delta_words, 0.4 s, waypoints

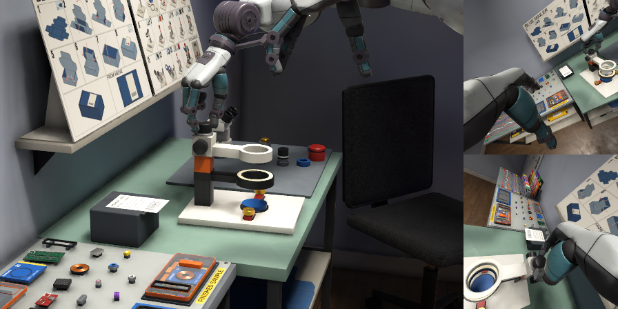R -57 449 1692, 0 100 0, -74 0 -68, 21, tips 21 30 153, 24 86 155, 9 56 87. L 151 236 1269, 0 100 0, 98 0 -22, 119, tips 22 14 152, 30 -130 154, 6 -130 154. Base. Camera 662, 0 30 96, 100 -1 0

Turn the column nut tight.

R right 0 tipaway 0 close 16t479511499i520488499m500500500 L right 0 B500500500
